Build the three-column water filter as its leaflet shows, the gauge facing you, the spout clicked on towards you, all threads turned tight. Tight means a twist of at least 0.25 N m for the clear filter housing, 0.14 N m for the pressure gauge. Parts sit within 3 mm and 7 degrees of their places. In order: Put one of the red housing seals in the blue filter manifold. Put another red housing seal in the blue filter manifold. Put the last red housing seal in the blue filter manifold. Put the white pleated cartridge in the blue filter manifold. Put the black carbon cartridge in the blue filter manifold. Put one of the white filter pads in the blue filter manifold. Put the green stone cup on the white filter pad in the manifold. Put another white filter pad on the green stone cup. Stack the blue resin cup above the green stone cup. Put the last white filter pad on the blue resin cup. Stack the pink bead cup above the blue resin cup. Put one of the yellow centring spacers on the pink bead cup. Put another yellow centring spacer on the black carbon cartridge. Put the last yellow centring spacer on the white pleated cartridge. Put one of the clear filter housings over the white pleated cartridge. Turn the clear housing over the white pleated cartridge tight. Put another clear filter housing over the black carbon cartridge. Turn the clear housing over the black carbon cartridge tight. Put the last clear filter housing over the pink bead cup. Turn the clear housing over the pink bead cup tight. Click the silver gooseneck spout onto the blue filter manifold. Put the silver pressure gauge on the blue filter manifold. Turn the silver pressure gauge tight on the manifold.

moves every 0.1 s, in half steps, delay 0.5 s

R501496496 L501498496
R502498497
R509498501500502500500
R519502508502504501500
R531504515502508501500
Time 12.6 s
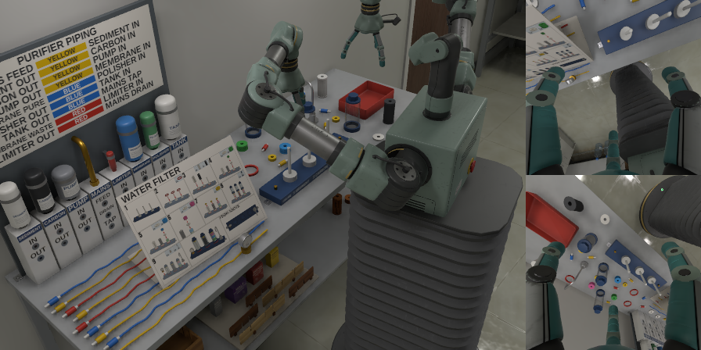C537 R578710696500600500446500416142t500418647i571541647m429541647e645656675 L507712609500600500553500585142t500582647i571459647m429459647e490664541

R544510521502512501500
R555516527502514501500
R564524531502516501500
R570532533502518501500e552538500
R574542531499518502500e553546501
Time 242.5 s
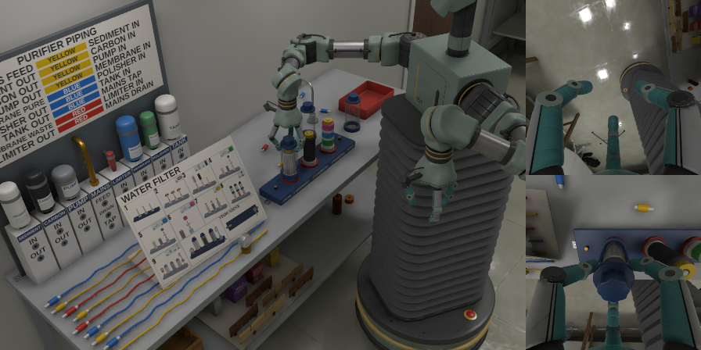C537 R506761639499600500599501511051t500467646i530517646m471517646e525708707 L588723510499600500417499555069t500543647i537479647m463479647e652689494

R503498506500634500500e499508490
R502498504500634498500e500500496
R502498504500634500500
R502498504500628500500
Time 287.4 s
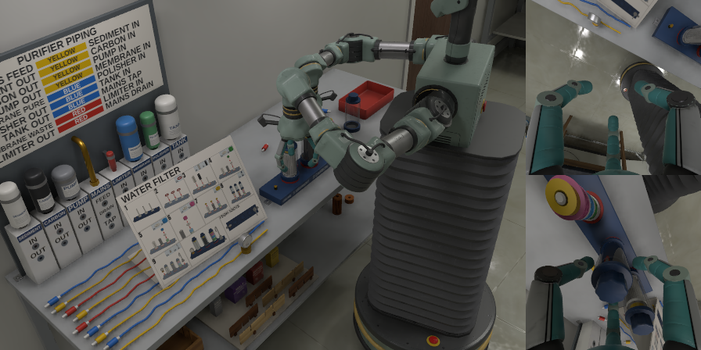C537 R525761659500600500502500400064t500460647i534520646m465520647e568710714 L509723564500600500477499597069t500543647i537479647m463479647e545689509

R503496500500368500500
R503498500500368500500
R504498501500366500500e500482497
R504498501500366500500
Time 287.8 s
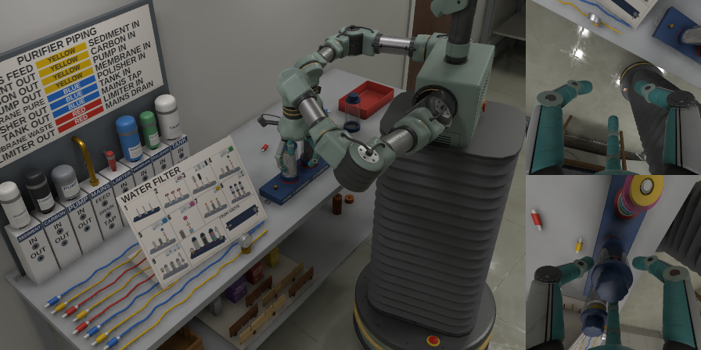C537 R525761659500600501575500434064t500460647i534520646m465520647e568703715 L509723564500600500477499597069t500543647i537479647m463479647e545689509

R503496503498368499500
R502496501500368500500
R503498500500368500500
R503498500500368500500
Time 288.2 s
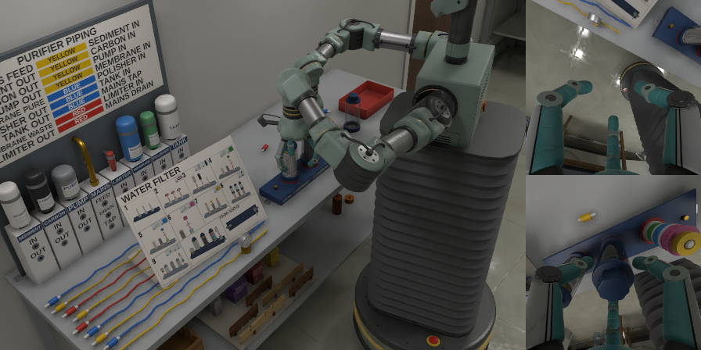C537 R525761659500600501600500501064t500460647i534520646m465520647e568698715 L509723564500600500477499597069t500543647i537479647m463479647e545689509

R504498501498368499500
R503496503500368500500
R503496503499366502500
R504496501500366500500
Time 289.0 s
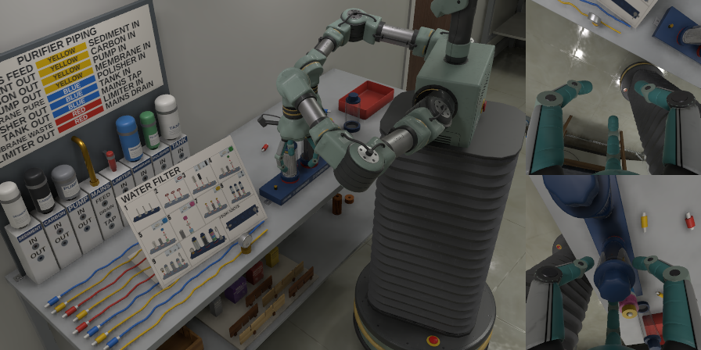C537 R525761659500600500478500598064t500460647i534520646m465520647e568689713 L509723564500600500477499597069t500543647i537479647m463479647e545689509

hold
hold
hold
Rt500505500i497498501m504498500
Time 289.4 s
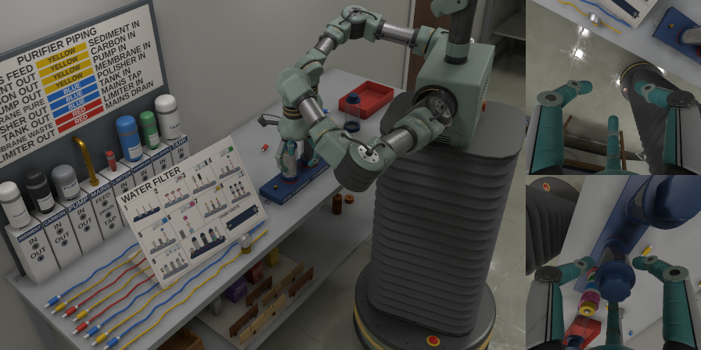C537 R525761659500600500415500552064t500460647i534520646m465520647e569686713 L509723564500600500477499597069t500543647i537479647m463479647e545689509

Rt500511500i491495501m510494500
Rt500506499i493496499m508496499
Rt500502500i498499500m501500500
Rt500507498i491495497m509495497
Rt500516495i481489493m519489493
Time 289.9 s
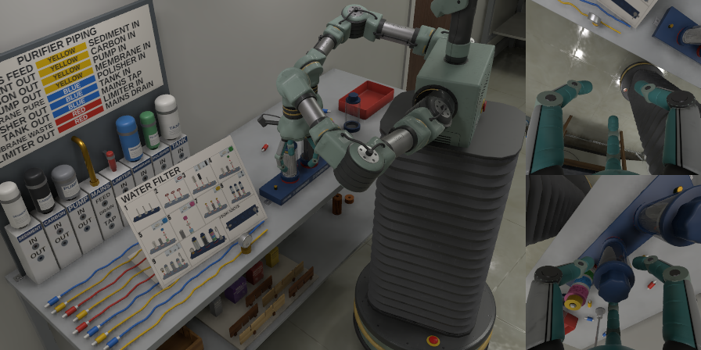C537 R525761659500600500410500543064t500460647i534520646m465520647e569686712 L509723564500600500477499597069t500543647i537479647m463479647e545689509

Rt500524491i471484486m529483486
hold
R504496501500508500500
R504496501500546500500
R503496500500590500500i473484487
R503496500500622500500
R504496501500632500500
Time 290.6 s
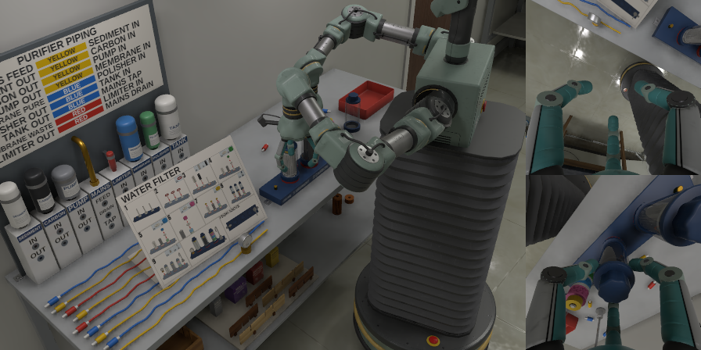C537 R525761659500600500410500543051t500467646i529517646m470517646e569686712 L509723564500600500477499597069t500543647i537479647m463479647e545689509

R504496501499632502500
R504496501499632502500e499526507
R504496501500634500500
R504496501500634500500
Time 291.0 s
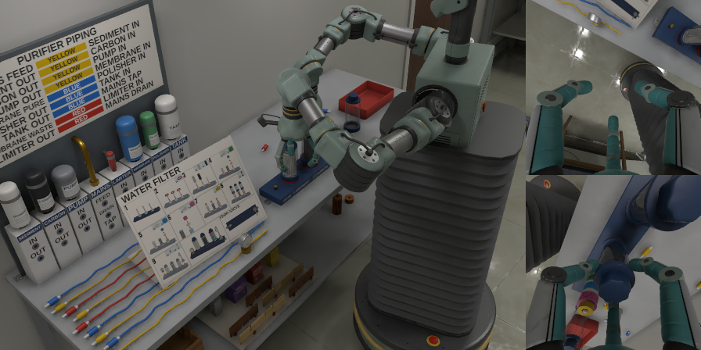C537 R525761659500600500437500578051t500468646i530517646m471517646e568687713 L509723564500600500477499597069t500543647i537479647m463479647e545689509

R504496501500634500500
R504496501500632500500
R506496500500632500500
R507496501500634500500i472485487m526483487e497530500
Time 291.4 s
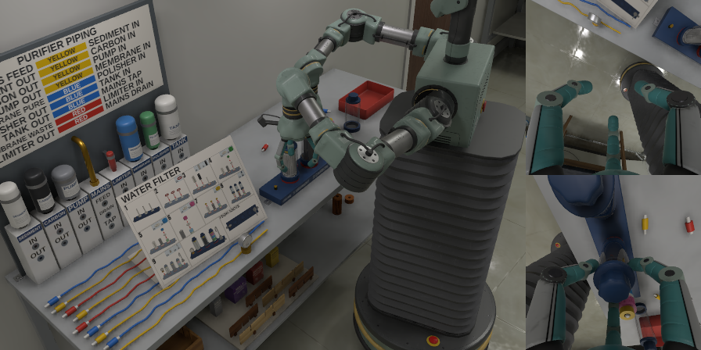C537 R524761659500600499516501599051t500467646i530517646m471517646e568691714 L509723564500600500477499597069t500543647i537479647m463479647e545689509

R507496501500634500500
R506496500500634500500
R506496500500632500500
R506496500500632500500
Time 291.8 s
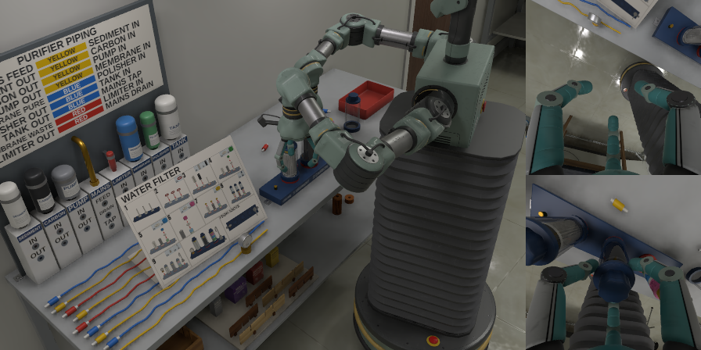C537 R524761659500600500584501555051t500467646i530516646m471517646e568695715 L509723564500600500477499597069t500543647i537479647m463479647e545689509

R506496500500632500500
R507496498498634499500e497536492
R507496498498634499500
R507496498500632500500
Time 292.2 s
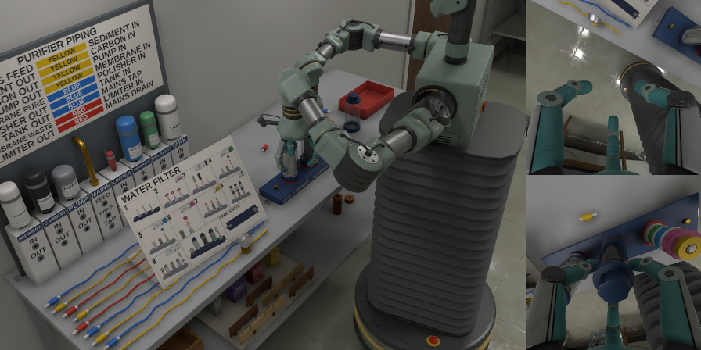C537 R524762659499600500599501484051t500467646i530516646m471516646e568699715 L509723564500600500477499597069t500543647i537479647m463479647e545689509

R505496497500632500500
R505496497500632500500
R504496498500634500500
R504496498500626500500e498538487
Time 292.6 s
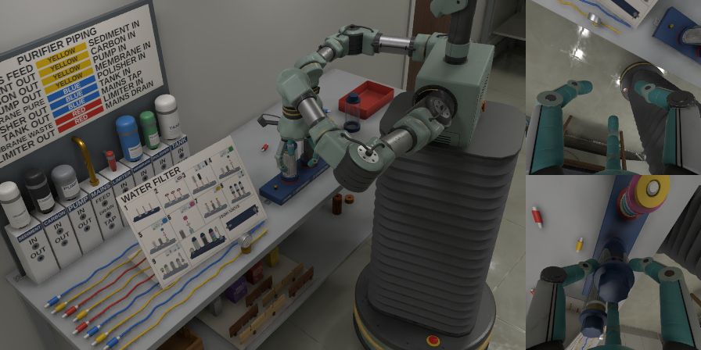C537 R524762659500600500545500411051t500467646i529517646m470516646e568706715 L509723565500600500477499597069t500543647i537479647m463479647e545689509

R504496498500586500500
R504496498499542502500
hold
hold
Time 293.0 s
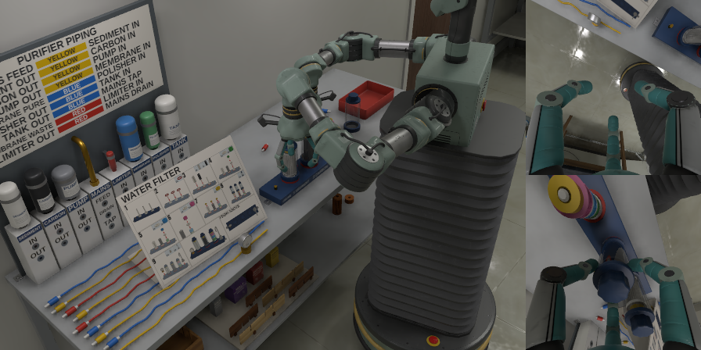C537 R524762659500600500464501407051t500467646i529517646m470516646e568712714 L509723565500600500477499597069t500543647i537479647m463479647e545689509

R504496498500498500500
Rt500517494i480487492m521488492
Rt500506498i493496498m508496498
Rt500499500i501500500m499500500
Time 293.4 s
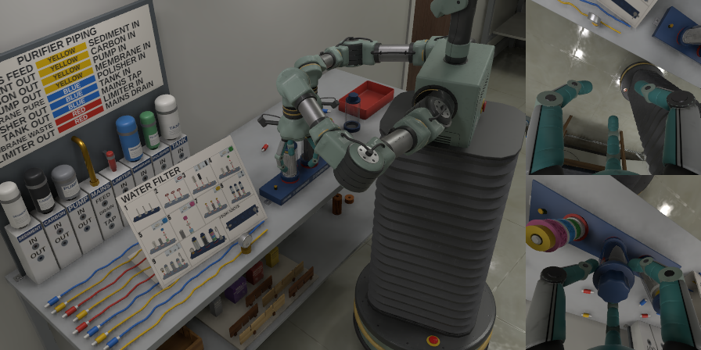C537 R525762659500600500431500428051t500467646i529517646m470516646e568716713 L509723565500600500477499597069t500543647i537479647m463479647e545689509

Rt500498500i502501500m499501500
Rt500497500i503502500m498502500
Rt500497500i504502500m498502500
Rt500496500m497503500
Rm498502500
Rm499501500
hold
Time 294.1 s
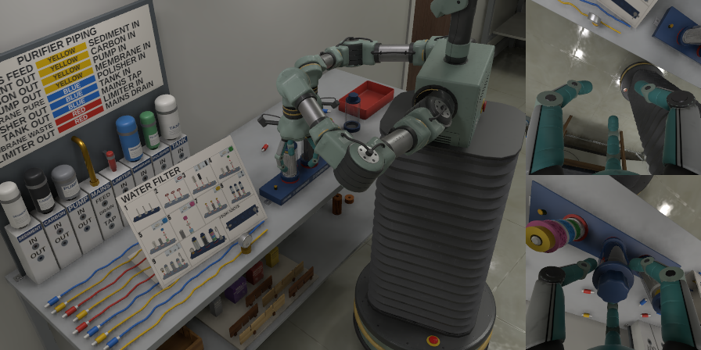C537 R525762659500600500431500427057t500464647i531518647m467517647e568715713 L509723564500600500477499597069t500543647i537479647m463479647e545689509

R503498503500492500500
R503498503500454500500
R504496501500410500500
R503496500500380500500
R503496500500370500500
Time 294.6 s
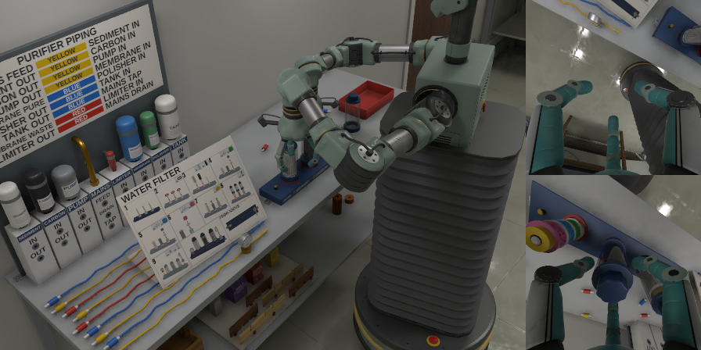C537 R525762659500600500432500427064t500460647i534520647m465520647e568715713 L509723564500600500477499597069t500543647i537479647m463479647e545689509

R502498501500368500500
R503498503500366500500e500470503
R504498501500366500500
R503496500500368500500
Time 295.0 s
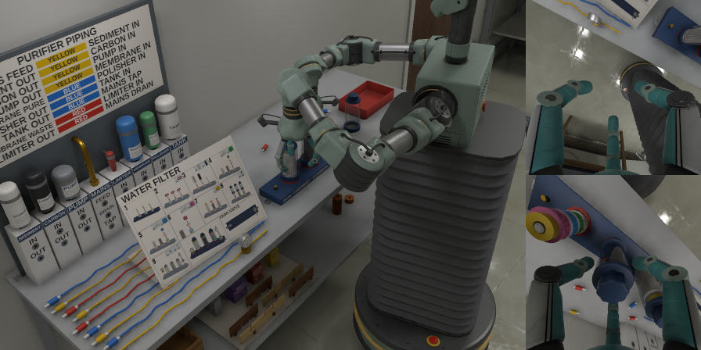C537 R525762659500600500461500408064t500460647i534520647m465520647e568711714 L509723564500600500477499597069t500543647i537479647m463479647e545689509

R503496500500368500500
R503496500500368500500
R504496501500368500500
R504498501498368499500e500480497
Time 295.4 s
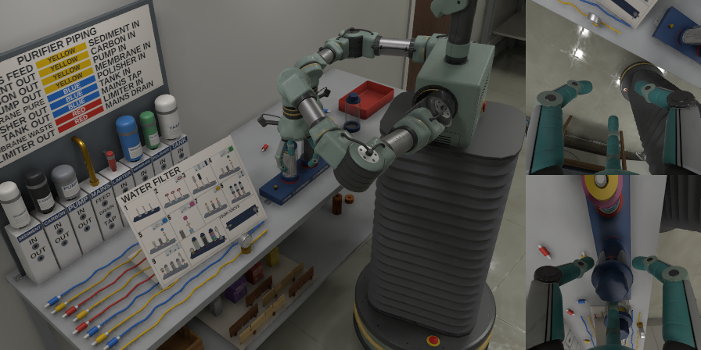C537 R525762659500600501542501409064t500460647i534520647m465520647e568705715 L509723564500600500477499597069t500543647i537479647m463479647e545690509

R504498501498366499500
R502498501500366500500
R502496501499368502500
R503496500500368500500
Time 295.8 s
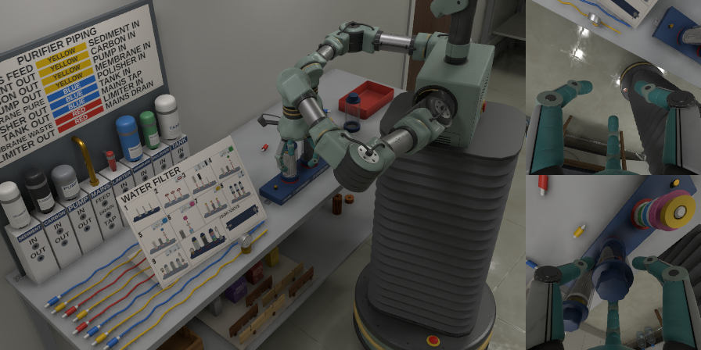C537 R525762659500600501592500461064t500460647i534520647m465520647e568700715 L509723564500600500477499597069t500543647i537479647m463479647e545689509

R504496501500368500500
R504498501500366500500
R503498503500368500500
R502498501500368500500e500490494
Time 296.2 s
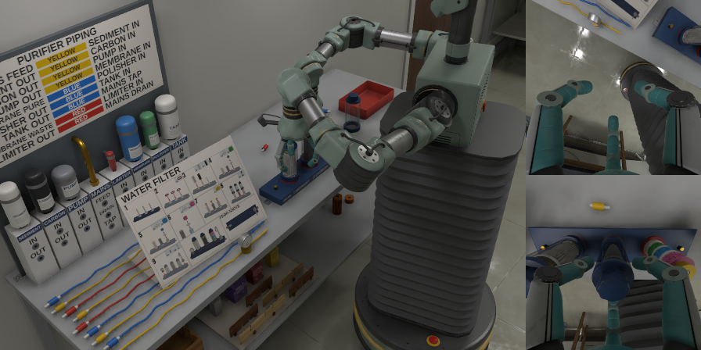C537 R525762659500600500591500542064t500460647i534520647m465520647e568696714 L509723564500600500477499597069t500543647i537479647m463479647e545689509

R502496501500368500500
R504496501498366499500
R504496501500366500500
R503498500500374500500
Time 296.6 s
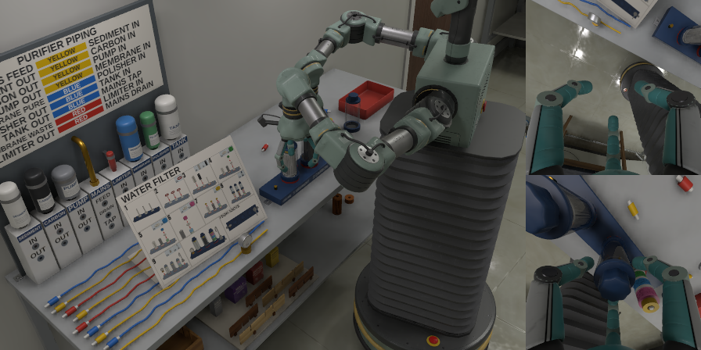C537 R525762659500600500519500598064t500460647i534520647m465520647e568690713 L509723564500600500477499597069t500543647i537479647m463479647e545689509

R503498500500414500500
hold
hold
hold
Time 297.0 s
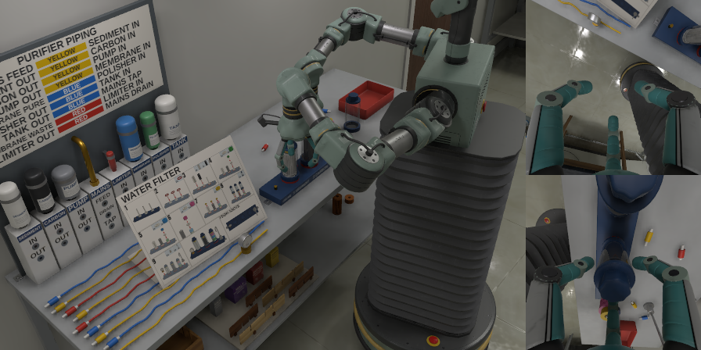C537 R525762659500600500449500586064t500460647i534520647m465520647e568688713 L509723564500600500477499597069t500543647i537479647m463479647e545689509

R503498503500500500500
hold
hold
R503496500t500504500i496498500m504498500
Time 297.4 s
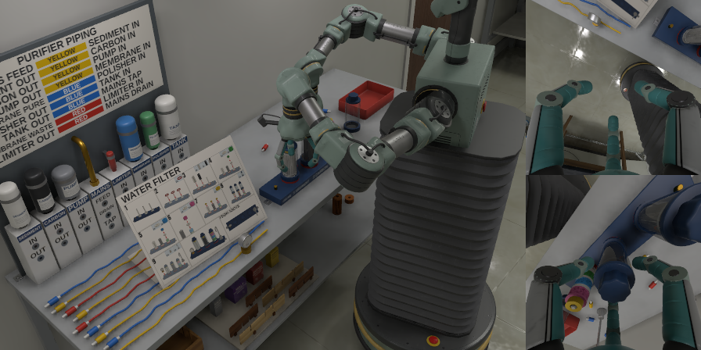C537 R525762659500600500410500543064t500460647i534520647m465520647e569686712 L509723564500600500477499597069t500543647i537479647m463479647e545689509

Rt500508500i494497500m507496500
Rt500506499i492496498m508496498
Rt500502500i498499500m503499500
Rt500504499i495497499m506497499
Rt500513497i484491495m516491495
Rt500521493i474485489m526485489
Rt500522491i472484487m529484486
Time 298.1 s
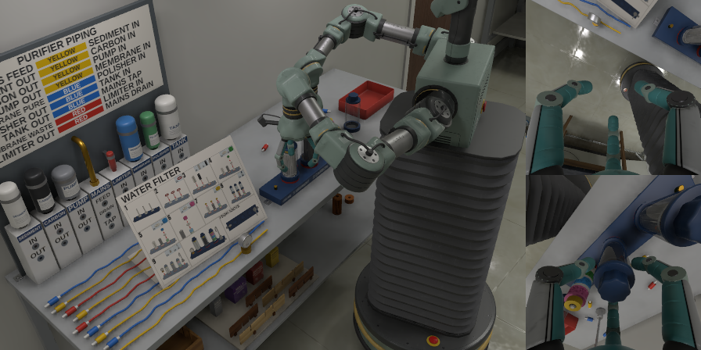C537 R525762659500600500410500543056t500465647i531518647m468518647e569686712 L509723564500600500477499597069t500543647i537479647m463479647e545689509

R504498501500508500500
R504498501500546500500t500521492
R504498501499590502500
R504498501499620502500m527483487
R504498501500630500500e496524502
R504498501500634500500
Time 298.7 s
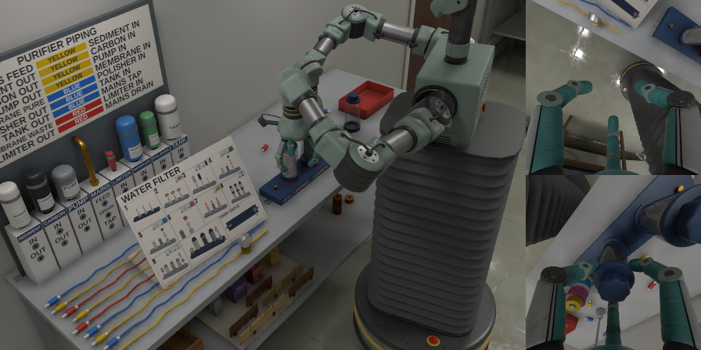C537 R525762659501600500410500544051t500468646i529517646m470518646e568686712 L509723564500600500477499597069t500543647i537479647m463479647e545689509

R504498501500634500500
R504498501500634500500
R504498501500634500500
R506498502500634500500
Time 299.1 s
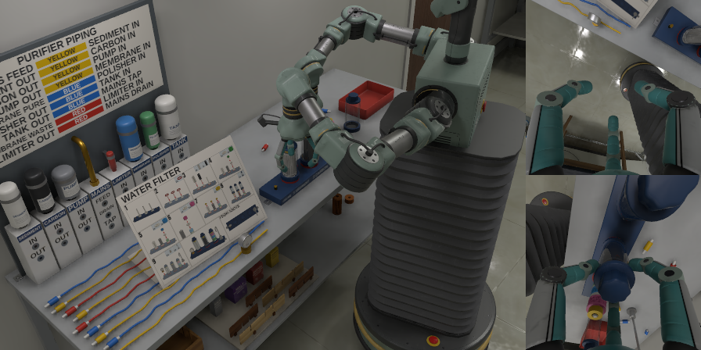C537 R525762659500600500445500584051t500468646i530517646m471518646e569687713 L509723564500600500477499597069t500543647i537479647m463479647e545689509

R507498501500634500500i472486487m526482487e497530503
R507498501500632500500
R506498500500632500500
R506498500500632500500
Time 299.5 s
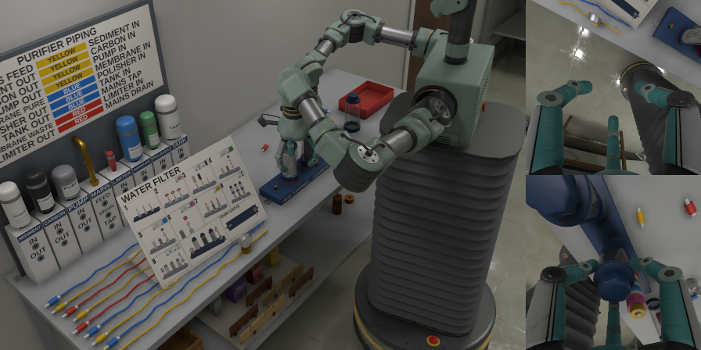C537 R524762659500600500536500593051t500468646i530516646m471518646e568692714 L509723564500600500477499597069t500543647i537479647m463479647e545689509

R506498500500634500500
R506498500500634500500
R506498500500634500500
R506498500500632500500i472488487e495536496
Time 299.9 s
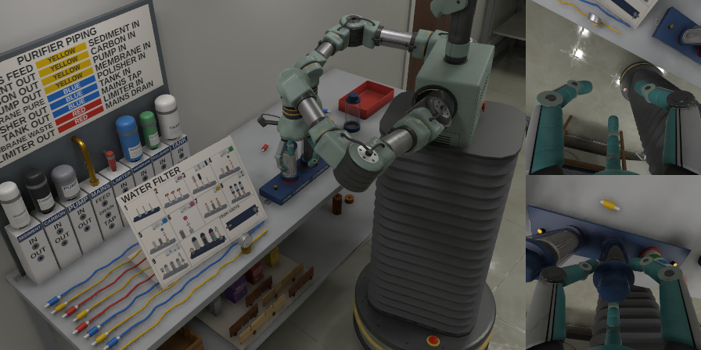C537 R524762659500600500593500536051t500467646i530516646m471517646e568696715 L509723565500600500477499597069t500543647i537479647m463479647e545689509

R507498498500632500500
R507498498500632500500
R504498498500634500500
R504498498500634500500
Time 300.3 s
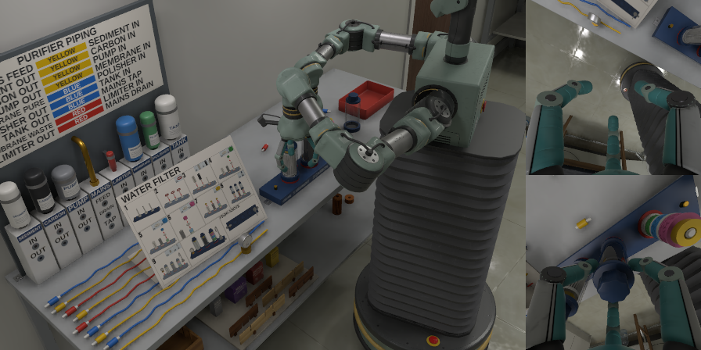C537 R524762659500600501589501454051t500467646i529516646m470517646e568701715 L509723564500600500477499597069t500543647i537479647m463479647e545689509

R504498498500634500500
R504498498500632500500e498542487
R504498498499624502500
R504498498499586502500i474486488
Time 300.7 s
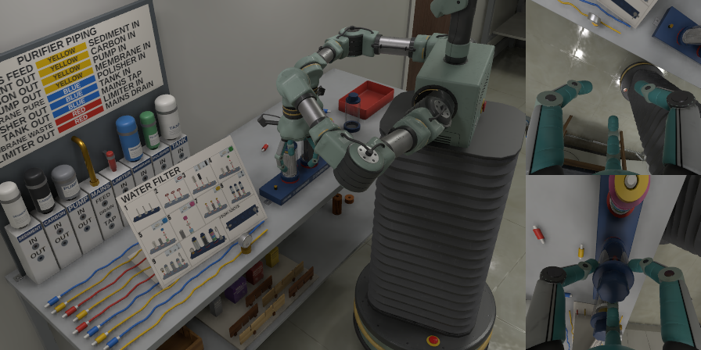C537 R525762659500600501526501403051t500467646i528517646m470516646e568707715 L509723565500600500477499597069t500543647i537479647m463479647e545689509

R503496500500542500500
R503496500500512500500
hold
hold
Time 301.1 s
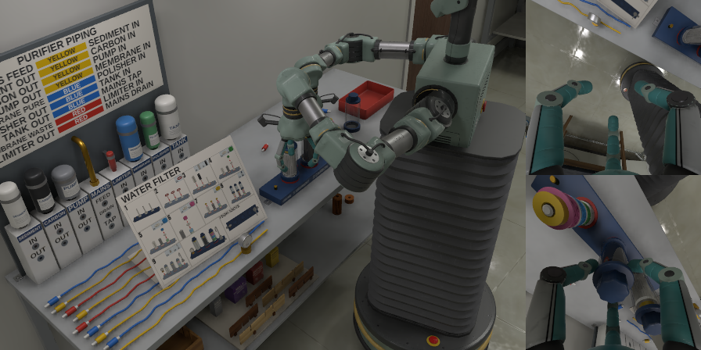C537 R525762659500600501446501416051t500467646i528517646m469516646e568714714 L509723564500600500477499597069t500543647i537479647m463479647e545689509

Rt500516494i480489492m521488491
Rt500506498i493496498m508496498
Rt500499500i501500500m499500500
Rt500498500i502501500m498501500
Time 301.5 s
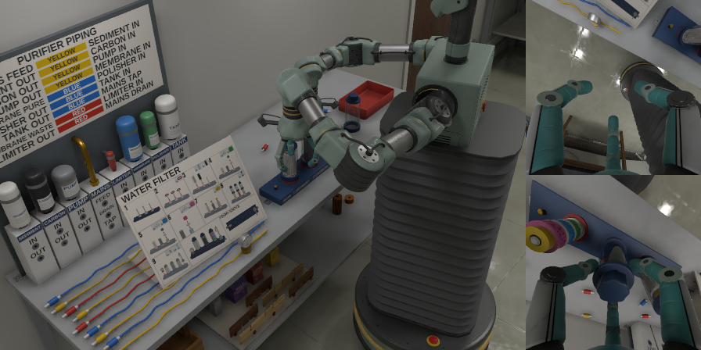C537 R525762659500600501431501427051t500467646i528517646m469516646e568715713 L509723564500600500477499597069t500543647i537479647m463479647e545689509

Rt500497500i503502500m498502500
Rt500497500i503502500m497502500
Rt500497500
Ri502501500m499501500
R504498501500492500500t500498500i502501500m500501500
R504498501500454500500
R503498500500410500500
R502496501500378500500
R502498501500368500500
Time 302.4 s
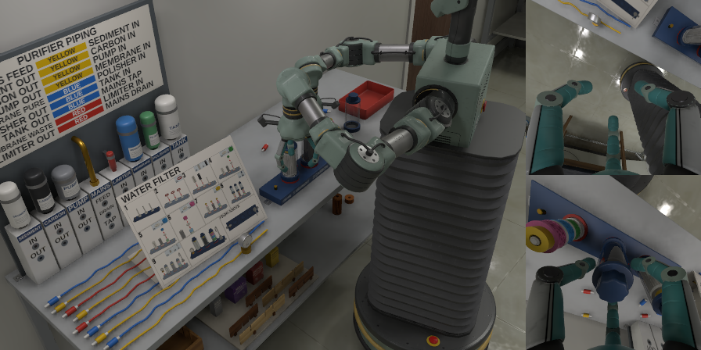C537 R525762659500600500432500427061t500462646i532519646m465519647e568715713 L509723564500600500477499597069t500543647i537479647m463479647e545689509

R503496503500368500500
R504498501500368500500
R504498501500368500500e497472497
R503498500500368500500
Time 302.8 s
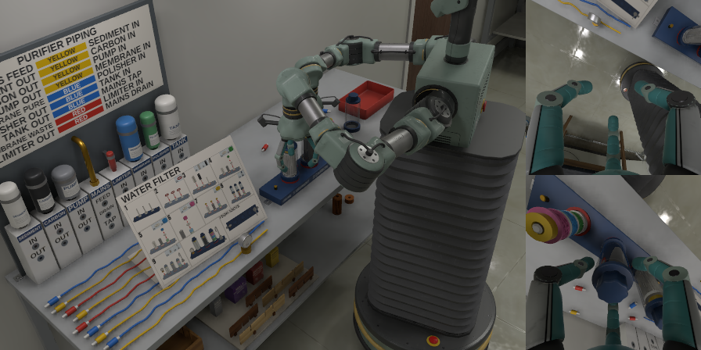C537 R525762659500600501461501408063t500460646i534520646m465519647e568711714 L509723564500600500477499597069t500543647i537479647m463479647e545689509

R503496500500368500500
R502496501500368500500
R504496501500366500500
R504498501500366500500
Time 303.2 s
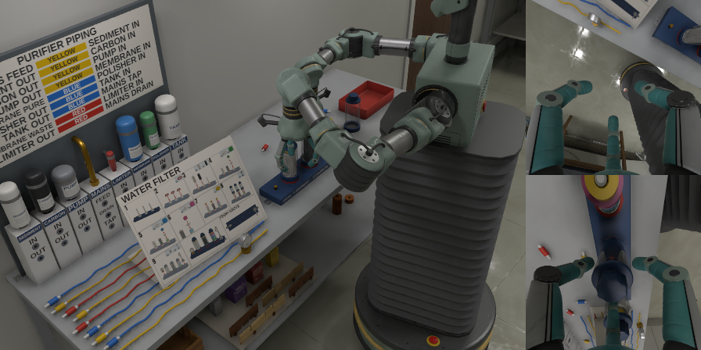C537 R525762659500600501542501409063t500460646i534520646m465519647e568705715 L509723564500600500477499597069t500543647i537479647m463479647e545689509

R504496501500368500500
R503498500500368500500e498484493
R503496500500368500500
R503498500498366499500
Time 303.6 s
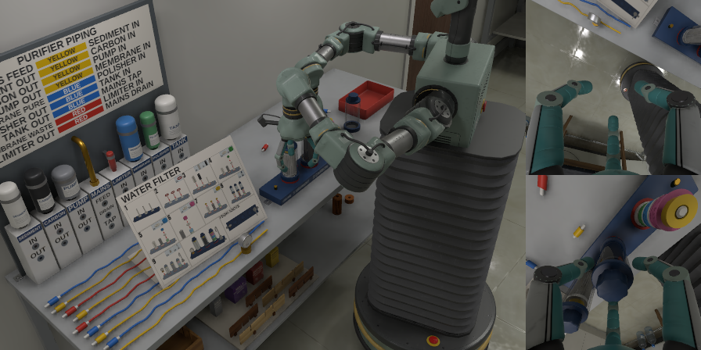C537 R525762659500600501595500470063t500460646i534520646m465519647e568699715 L509723564500600500477499597069t500543647i537479647m463479647e545689509

R503496503500368500500
R503498503500368500500
R503498503500368500500
R503496500500366500500
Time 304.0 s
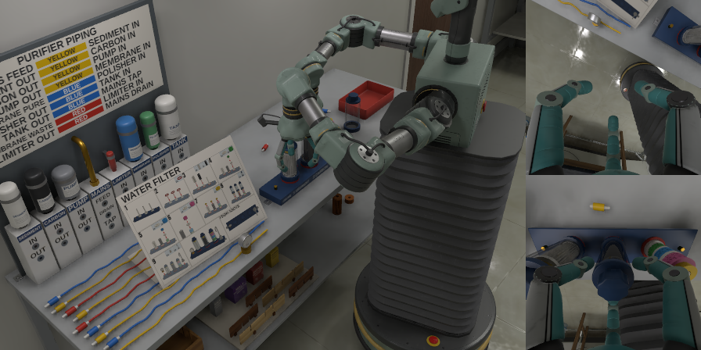C537 R525762659499600500586500551063t500460646i534520646m465519647e568695714 L509723564500600500477499597069t500543647i537479647m463479647e545689509

R503496500500366500500
R504496501500374500500
R503498503500414500500
hold
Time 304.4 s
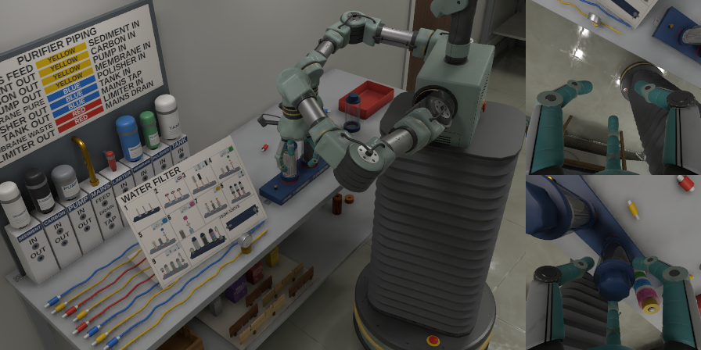C537 R525762659500600500520500598063t500460646i534520646m465519647e568690713 L509723564500600500477499597069t500543647i537479647m463479647e545689509

R503498500500490500500
hold
hold
Rt500504500i497498500m504498500
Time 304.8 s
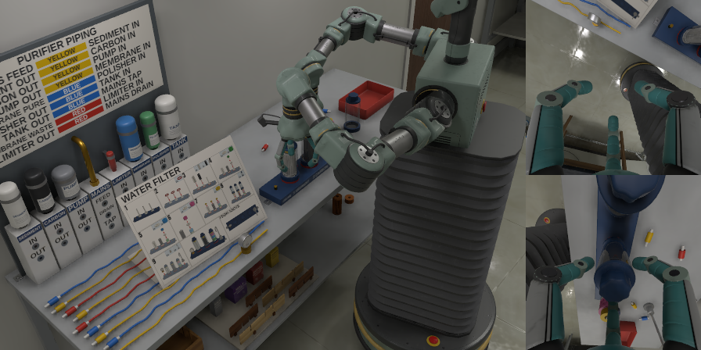C537 R525762659500600500442500582063t500460646i534520646m465519647e569687712 L509723564500600500477499597069t500543647i537479647m463479647e545689509

Rt500511500i491495500m509495500
Rt500505499i493496499m507496498
Rt500501500i501500500m501500500
Rt500504499i494496498m508496498
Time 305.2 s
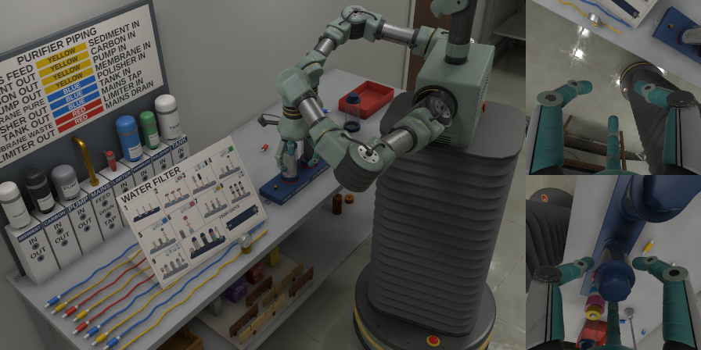C537 R525762659500600500435500576063t500460646i534520646m465519647e568687712 L509723564500600500477499597069t500543647i537479647m463479647e545689509

Rt500514496i483490494m518490494
Rt500522493i473484489m528485488
Rt500522491i472484487m529484486
R503496503500508500500t500521492
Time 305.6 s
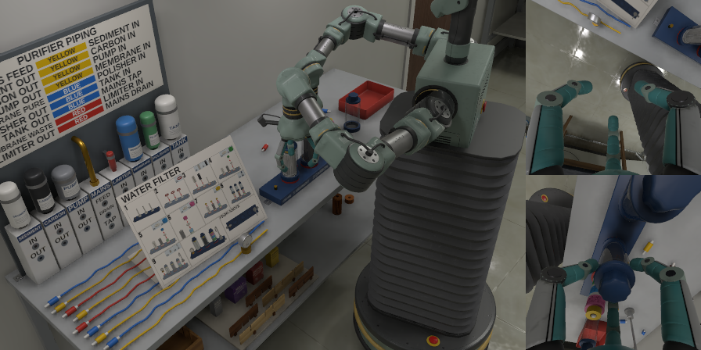C537 R525762659500600500435500576055t500466646i531518646m469518647e568687712 L509723564500600500477499597069t500543647i537479647m463479647e545689509

R503496503500546500500e499516504
R503496503499590502500m528484487
R502496501499622502500
R503496503500630500500
R504496501500632500500
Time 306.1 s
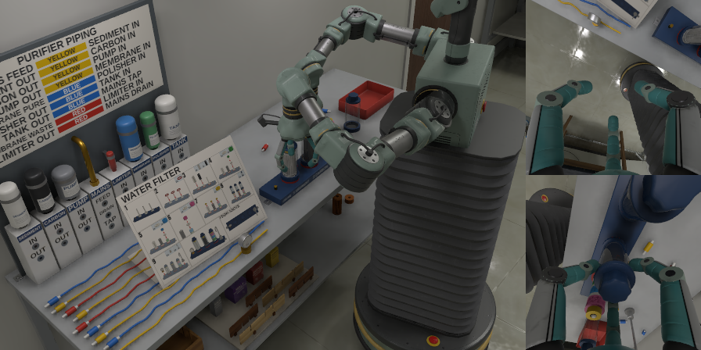C537 R525762659500600500436500577051t500469646i530517646m470517646e568687712 L509723564500600500477499597069t500543647i537479647m463479647e545689509

R504498501500634500500i471486487
R504498501500634500500
R504496501500634500500
R506496502500632500500
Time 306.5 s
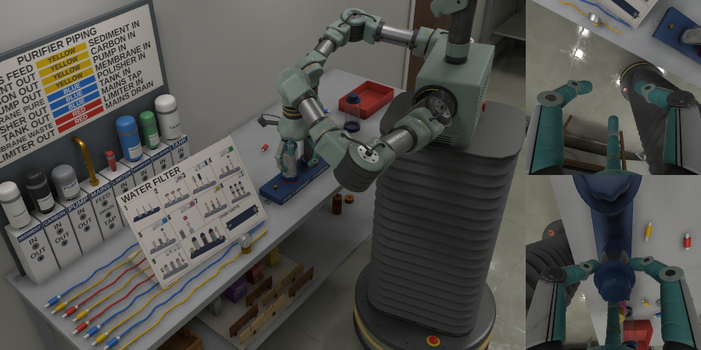C537 R525762659500600500495500600051t500468646i531516646m471517646e568690713 L509723564500600500477499597069t500543647i537479647m463479647e545689509

R506496502500634500500
R507498501500634500500e497534500
R507498501500634500500i471488487m527485487
R507498501500632500500
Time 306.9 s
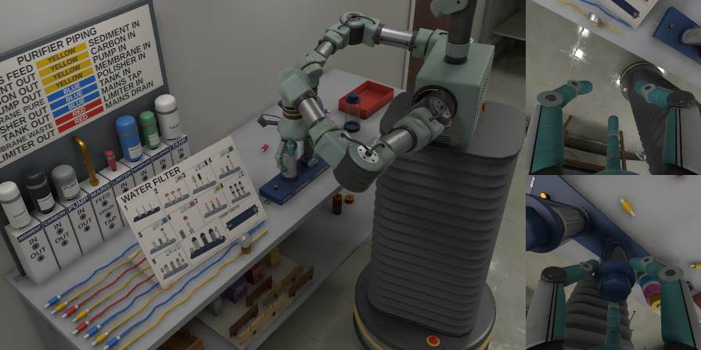C537 R524763659500600500571500571051t500468646i531516646m471517646e568694714 L509723564500600500477499597069t500543647i537479647m463479647e545689509

R508496499500632500500
R507496498500632500500
R507498498498632499500
R507496498498632499500
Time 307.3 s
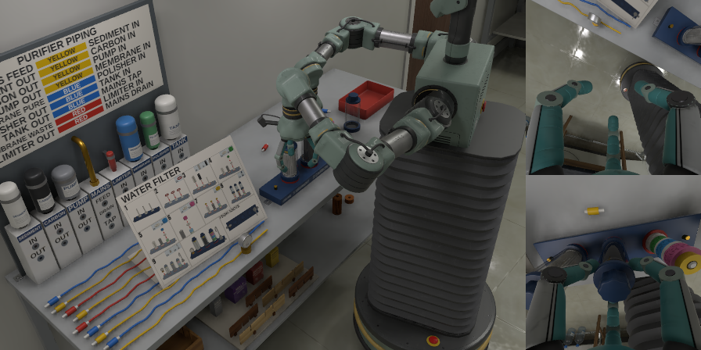C537 R524763659499600500600501494051t500468646i530516646m471516646e568699715 L509723564500600501477499597069t500543647i537479647m463479647e545690509

R507496498500628500500e498538493
R507496498500604500500
R505496497500576500500
R505496497500550500500
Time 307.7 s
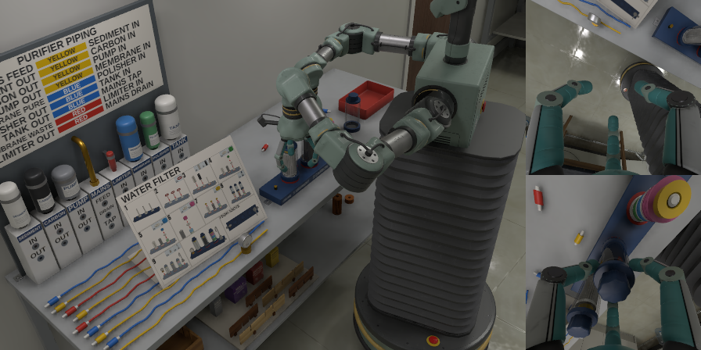C537 R524763659500600500563501422051t500468646i530517646m470516646e568704715 L509723565500600500477500597069t500543647i537479647m463479647e545689509

R505496497500534500500
R505496497500526500500
R505496497498520499500
R505496497498518499500
